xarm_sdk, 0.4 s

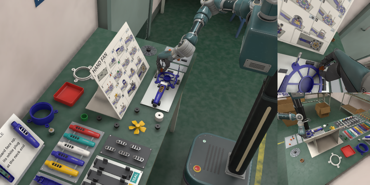R 469 -84 783, 4 3 -100, 94 -35 3, 8, tips 15 34 124, 24 56 126, 7 57 125, -10 41 59, -21 40 53. Base. Camera 194 1232 1963, 20 -67 -72, -94 -34 5
arm.set_servo_cartesian([468.5, -84.1, 782.8, 178.2, -2.2, 69.7])
arm.set_gripper_position(68)
arm.move_thumb(15.1, 33.7, 124.3)
arm.move_index(24.5, 55.9, 126.0)
arm.move_middle(6.5, 56.7, 125.4)
arm.move_ring(-10.2, 41.2, 58.6)
arm.move_little(-21.5, 40.3, 53.3)
base.move(0.0, 0.0, 0.0)

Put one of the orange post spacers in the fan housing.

arm.set_servo_cartesian([468.6, -84.3, 782.9, 178.2, -2.2, 69.6])
arm.set_gripper_position(117)
arm.move_thumb(14.9, 30.6, 124.5)
arm.move_index(24.7, 59.5, 126.3)
arm.move_middle(6.6, 60.1, 125.6)
arm.move_ring(-10.5, 41.5, 58.3)
arm.move_little(-21.0, 40.3, 53.3)
base.move(0.0, -0.1, 0.0)
